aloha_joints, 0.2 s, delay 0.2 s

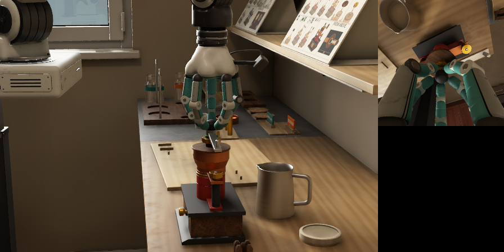R joints 39 34 91 0 55 125, 517 -364 225, 0 0 -100, -96 -28 0, 30, tips 0 -23 147, 22 -7 147, 13 18 147, -14 18 147, -21 -7 146. Torso joints 761. Base. Camera 471 -1559 488, 0 97 -22, 100 0 -1
[0.672, 0.595, 1.591, -0.004, 0.954, 2.186, 0.19, 0.000, -0.023, 0.147, 0.022, -0.007, 0.147, 0.013, 0.018, 0.147, -0.014, 0.018, 0.147, -0.021, -0.007, 0.146, 0.761, 0.000, 0.000, 0.000]

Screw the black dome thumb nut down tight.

[0.674, 0.597, 1.588, 0.003, 0.957, 1.328, 0.19, 0.000, -0.023, 0.147, 0.022, -0.007, 0.147, 0.013, 0.018, 0.147, -0.014, 0.018, 0.147, -0.021, -0.007, 0.146, 0.761, 0.000, 0.000, 0.000]
